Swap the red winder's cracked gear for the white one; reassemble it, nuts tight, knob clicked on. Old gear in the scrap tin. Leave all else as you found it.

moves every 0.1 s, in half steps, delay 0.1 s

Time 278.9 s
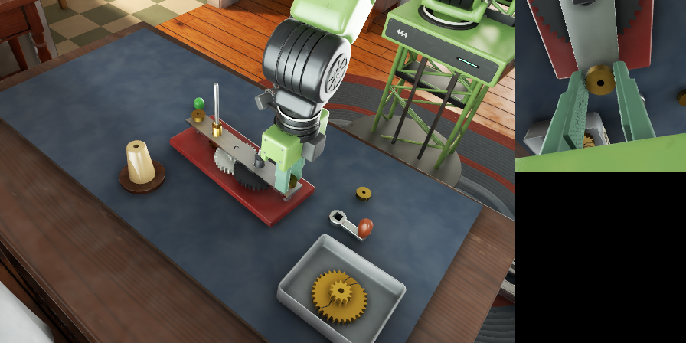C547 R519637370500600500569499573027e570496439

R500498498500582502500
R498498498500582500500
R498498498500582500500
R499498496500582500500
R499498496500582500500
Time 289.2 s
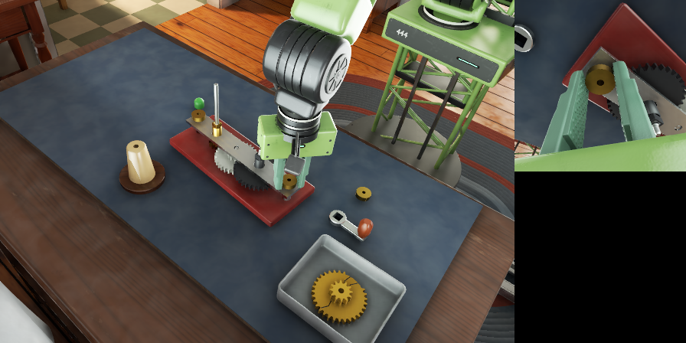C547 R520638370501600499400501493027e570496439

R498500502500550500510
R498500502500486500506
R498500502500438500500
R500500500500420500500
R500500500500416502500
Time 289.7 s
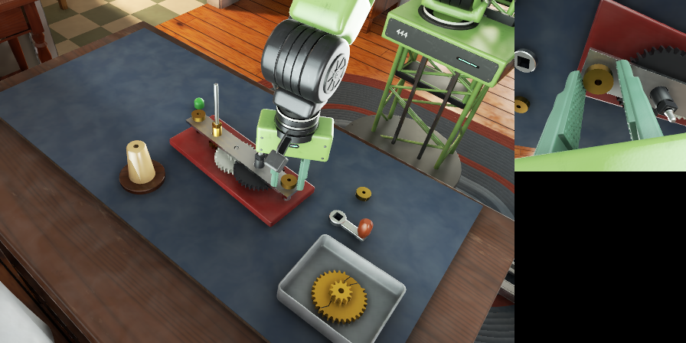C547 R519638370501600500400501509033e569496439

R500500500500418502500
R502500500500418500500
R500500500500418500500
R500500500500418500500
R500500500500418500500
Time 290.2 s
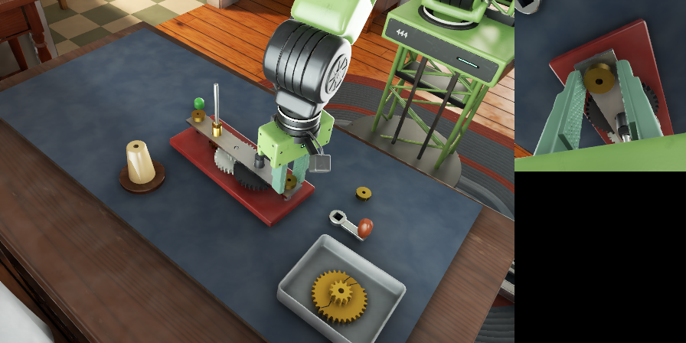C547 R519638370500600500423500436033e570496439

R500500500500420500500
R500500500500420500500
R500500500500418500500
R500500500500418500500
R500500500500418500500
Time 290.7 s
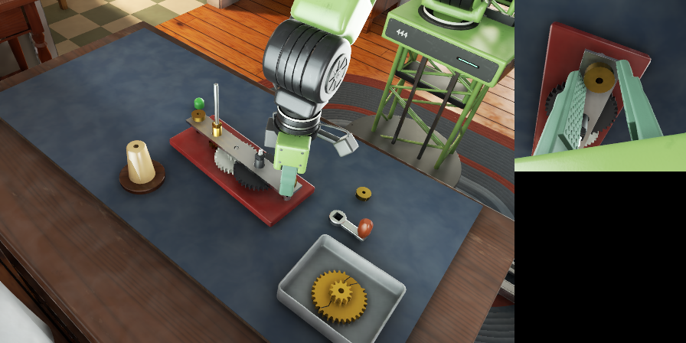C547 R519638370500600500489500401033e570496439

R500500500500418500500
R500500500500418500500
R500500500500420500500
R500500500500420500500
R500500500500418500500
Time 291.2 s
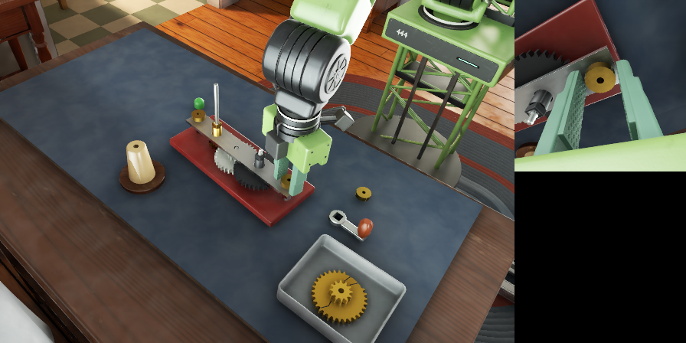C547 R519638370500600500561500421033e569496439

R500500500500418500500
R500500500500418500500
R500500500500418500500
R500500500500418500500
R500500500500418500500
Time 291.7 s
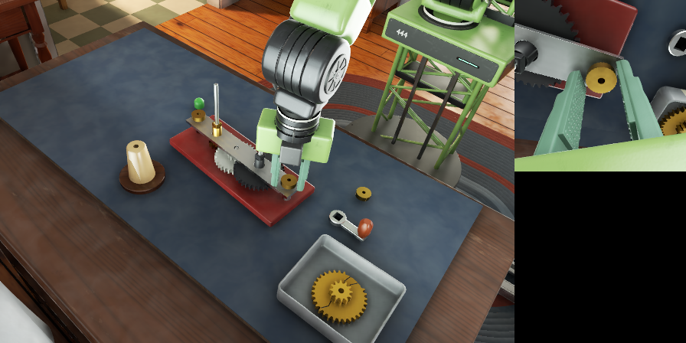C547 R519638370501600500599499486033e569496438

R500500500500420500500
R500500500500420500500
R500500500500418500500
R500500500500418500500
R500500500498418500500
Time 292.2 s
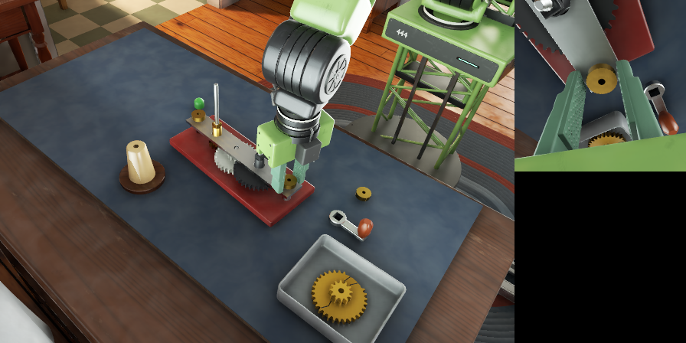C547 R519638370500600500581499559033e569496438

R500500500498418500500
R500500500500418500500
R500500500500418502500
R500500500500420500500
R500498500500420500500
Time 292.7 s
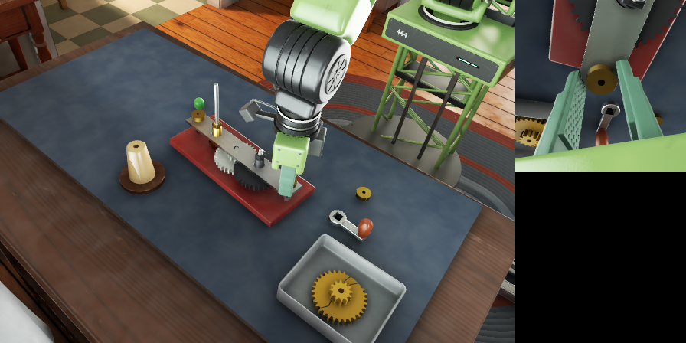C547 R519638370500600500516500599033e570496438

R500502500500440500500
R502500500500472500500
R500500500
hold
R500500500500502500490
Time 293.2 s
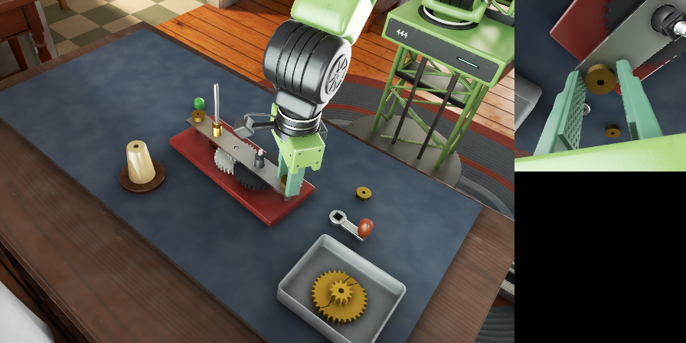C547 R519638370500600500474500597033e570496438

R500500500500522500500
R500500500500554500500
R500500500500576500500
R500500500500582500500
R500500500500582500494
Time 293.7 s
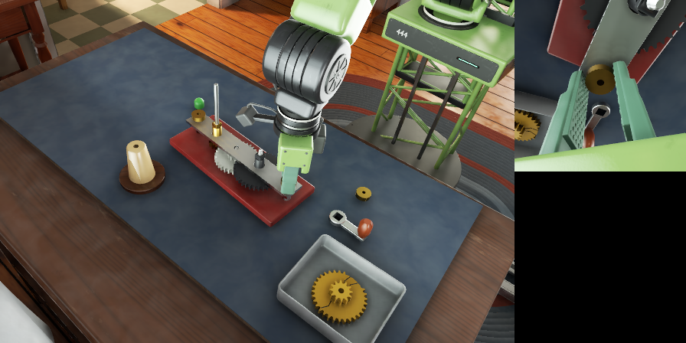C547 R519638370500600500516500599027e570496438

R500500500500582500500
R500500500500582500500
R500500498500582500500
R500500498500580500500
R498500498500580500500
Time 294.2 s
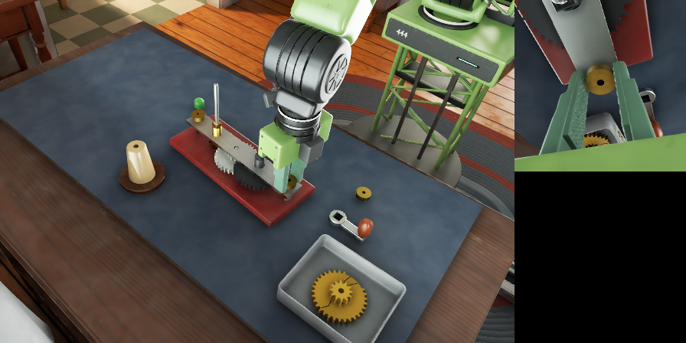C547 R519638370500600500580500560027e570496439

R498500498500582500500
R498500498500582500500
R498500498500582500500
R498500498500582500500
R498500498500582500500
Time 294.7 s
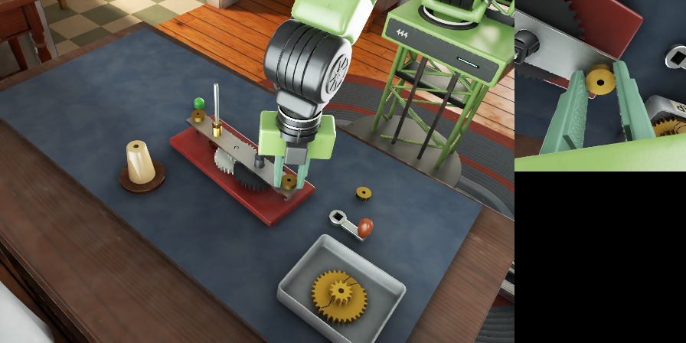C547 R520638370500600500599500487027e570496439

R498500498500582500500
R498500498500582500500
R496500497500582500500
R496500497500582500500
R496500497500582502500
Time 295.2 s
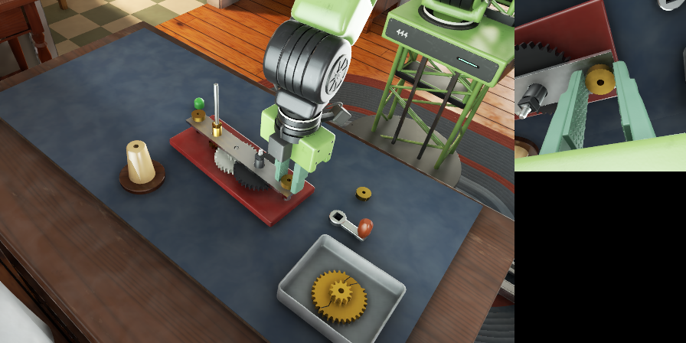C547 R520638370501600500562500422027e570496438

R496500497500582502500
R496500499500580502500
R496500499500580502500
R496500499500582500500
R496500499500582500500
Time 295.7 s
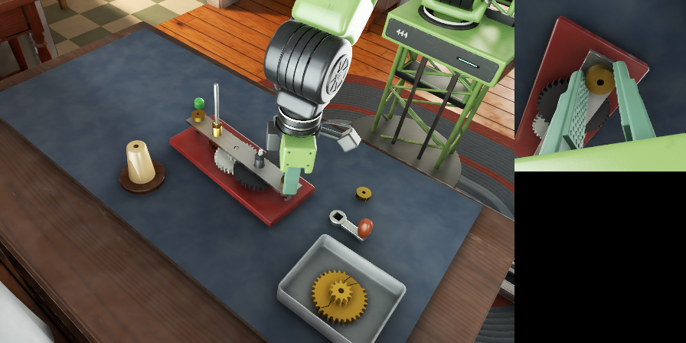C547 R520638370500600500490500400027e570496438

R496500499500582502500
R496500499502582502500
R496500499500582500500
R496500501500582500500
R496500501500582500500
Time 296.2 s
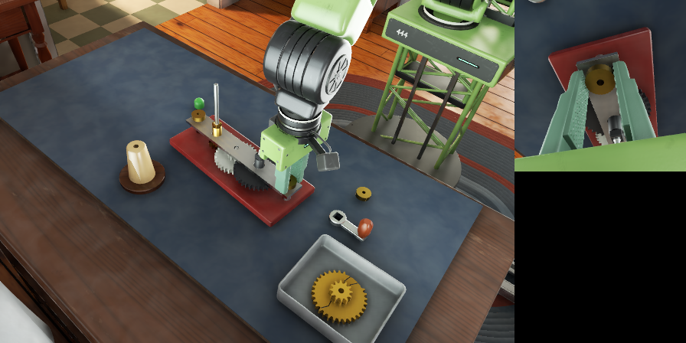C547 R520638370501600500423500436027e570496438

R498500502502582500500
R498500502502582500500
R498500502500582500500
R498500502500582500500
R498500502502576500510
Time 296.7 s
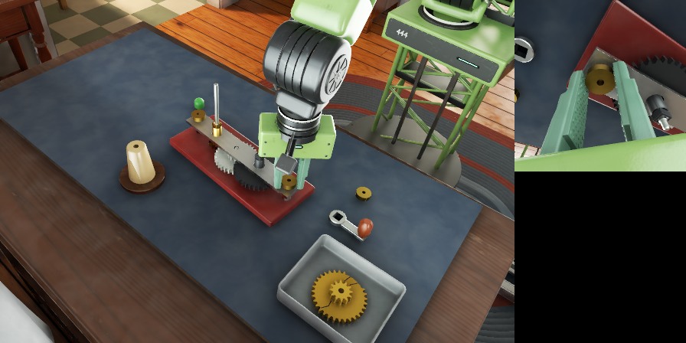C547 R520638370500600500400500508027e570496438

R498500502502526500506
R498500502500462500500
R500500500500426500500
R500500500500418500500
R500500500500418500500
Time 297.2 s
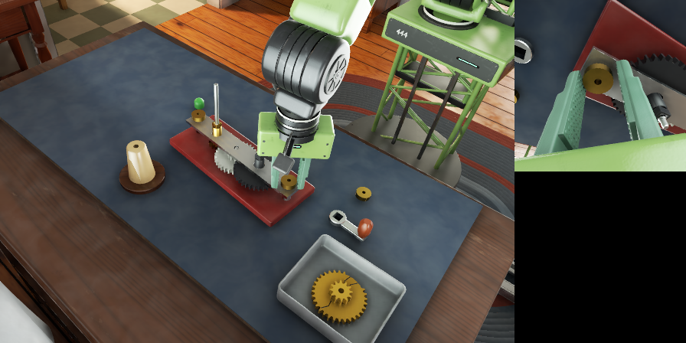C547 R519638370500600500400500502033e569496438

R500500500500418500500
R502500500500418500500
R500500500500418500500
R500500500500418500500
R500500500500418500500
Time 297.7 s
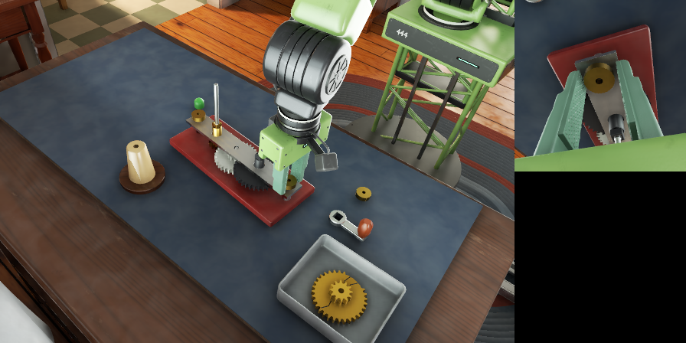C547 R519638370500600500427500431033e570496438

R500500500500418500500
R500500500500420500500
R500500500500420500500
R500500500500418500500
R500500500500418500500
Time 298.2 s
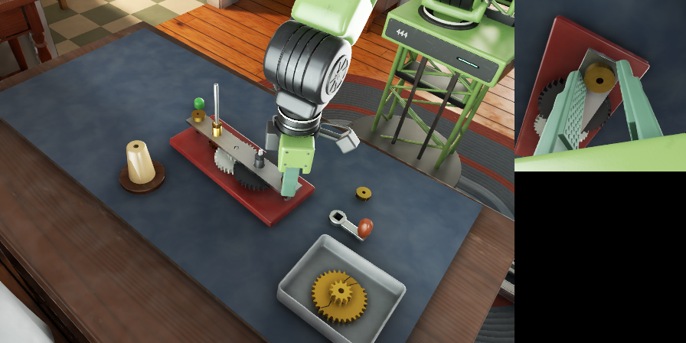C547 R519638370500600500503500400033e570496438

R500500500500418500500
R500500500500418500500
R500500500500418500500
R500500500500418500500
R500500500500420500500
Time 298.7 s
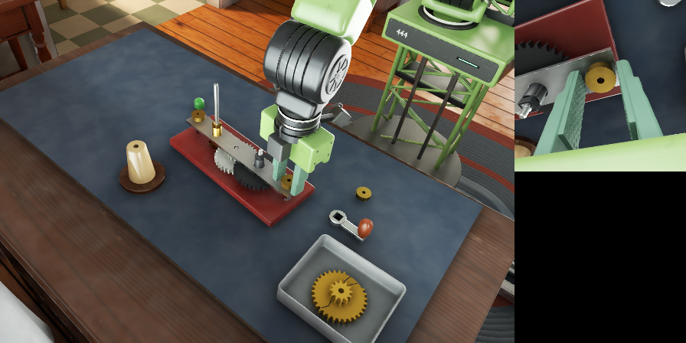C547 R519638370500600500572500431033e570496438

R500500500500420500500
R500500500500418500500
R500500500500418500500
R500500500500418500500
R500500500500418500500
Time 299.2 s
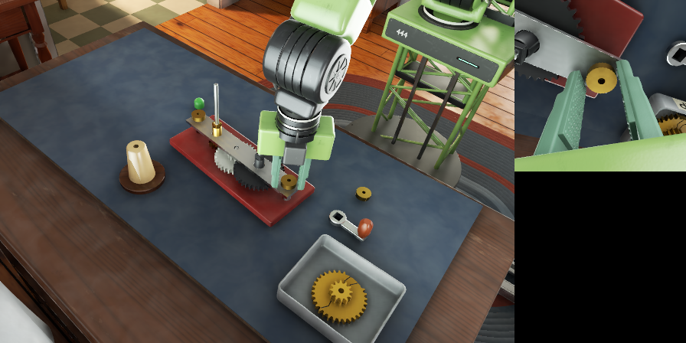C547 R519638370500600500600500500033e570496439

R500500500500418500500
R500500500500418500500
R500500500500420500500
R500500500500420500500
R500500500500418500500
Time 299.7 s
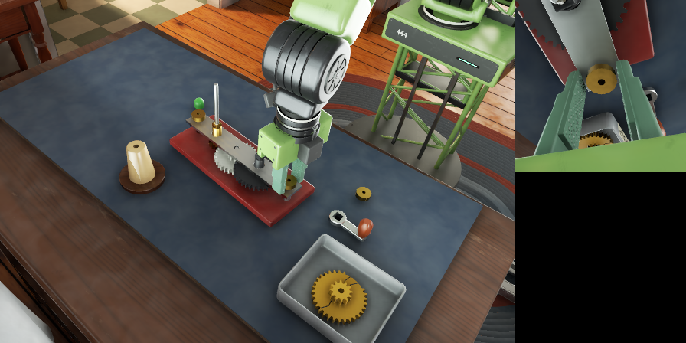C547 R519638370500600500572500570033e569496438

R500500500500418500500
R500500500500418500500
R500500500500418502500
R500500500500418502500
R500500500500430500467
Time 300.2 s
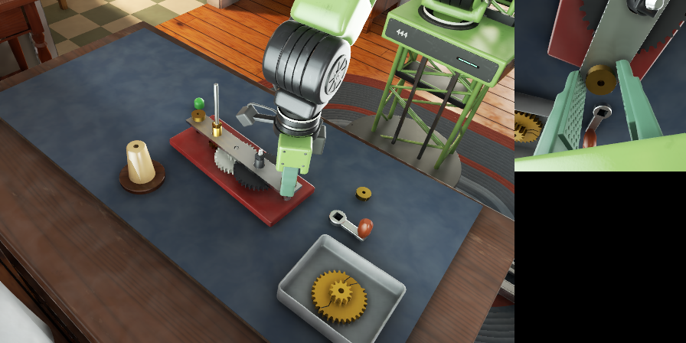C547 R519638370500600500503500600033e570496438

R500500500500488498500
R500500500500548500500
R500500500500576500500
R500500500500582500500
R500500500500584500500
